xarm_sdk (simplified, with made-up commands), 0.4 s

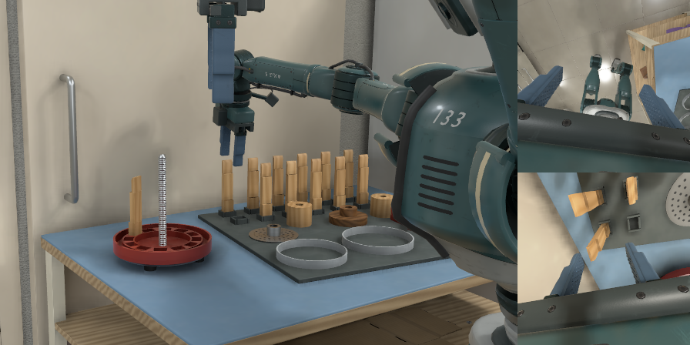R 326 -778 154, 5 -16 -99, -36 92 -16, 60. L 397 125 415, 0 0 -100, 0 -100 0, 110. Base. Camera 439 963 508, -10 -97 -22, -100 10 2
right.set_servo_cartesian([326.2, -777.6, 154.4, -170.7, -0.8, -158.6])
right.set_gripper_position(463)
left.set_servo_cartesian([397.4, 125.3, 414.7, 180.0, 0.0, 0.0])
left.set_gripper_position(850)
base.move(0.0, 0.0, 0.0)

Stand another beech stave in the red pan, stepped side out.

right.set_servo_cartesian([329.4, -781.6, 126.6, -171.0, -0.5, -158.6])
right.set_gripper_position(154)
left.set_servo_cartesian([397.4, 125.1, 414.7, 180.0, 0.0, 0.0])
base.move(-0.1, 0.1, 0.0)
